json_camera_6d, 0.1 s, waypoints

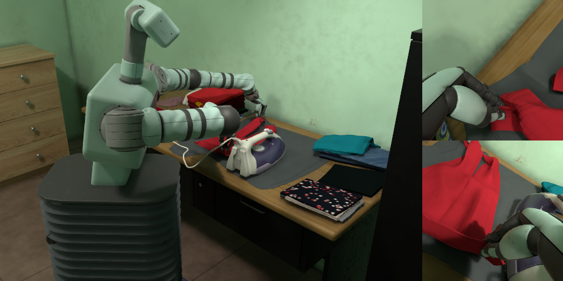R 50 31 1667, -15 82 55, 87 -15 46, 0, tips 12 36 105, 19 44 106, 4 40 105. L 230 -102 2022, -8 97 24, -79 9 -60, 0, tips 11 -32 105, 19 -41 105, 4 -39 105. Camera 788, -1 -91 -42
{"right": {"position": [0.050, 0.031, 1.667], "rotation": [-0.463, -0.549, 0.696, 0.873, -0.148, 0.464], "gripper": 0.000, "thumb": [0.012, 0.036, 0.105], "index": [0.019, 0.044, 0.106], "middle": [0.004, 0.040, 0.105]}, "left": {"position": [0.230, -0.102, 2.022], "rotation": [0.603, 0.240, -0.761, -0.794, 0.088, -0.602], "gripper": 0.000, "thumb": [0.011, -0.032, 0.105], "index": [0.019, -0.041, 0.105], "middle": [0.004, -0.039, 0.105]}}

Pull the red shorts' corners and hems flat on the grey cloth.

{"right": {"position": [0.050, 0.030, 1.667], "rotation": [-0.463, -0.548, 0.697, 0.873, -0.148, 0.464], "gripper": 0.000, "thumb": [0.020, 0.080, 0.074], "index": [0.014, 0.012, 0.086], "middle": [0.004, 0.028, 0.096]}, "left": {"position": [0.229, -0.102, 2.023], "rotation": [0.604, 0.242, -0.759, -0.793, 0.091, -0.602], "gripper": 0.000, "thumb": [0.019, -0.074, 0.075], "index": [0.013, -0.012, 0.086], "middle": [0.005, -0.025, 0.096]}}
